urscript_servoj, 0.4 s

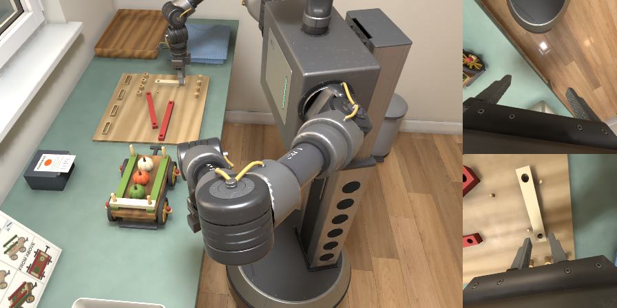R joints 93 78 -123 97 -60 -3 -59, 371 -588 808, 0 0 -100, -24 -97 0, 34. L joints 114 45 -126 140 -65 -3 -157, 364 298 940, 0 0 -100, -41 91 0, 110. Torso joints 737. Base. Camera 394 807 1761, -12 -68 -72, -99 17 0
servoj([1.6195, 1.3698, -2.1395, 1.6843, -1.0533, -0.0477, -1.0290]) # right
rq_move(176) # right
servoj([1.9922, 0.7880, -2.1944, 2.4468, -1.1421, -0.0462, -2.7380]) # left
rq_move(0) # left
set_torso([0.737])
set_base([0.000, 0.000, 0.0000])

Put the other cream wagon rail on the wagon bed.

servoj([1.5531, 1.3440, -2.1459, 1.6498, -0.9819, -0.0489, -1.0359]) # right
servoj([1.9946, 0.7886, -2.1937, 2.4485, -1.1429, -0.0441, -2.7366]) # left
set_base([0.000, 0.000, 0.0001])
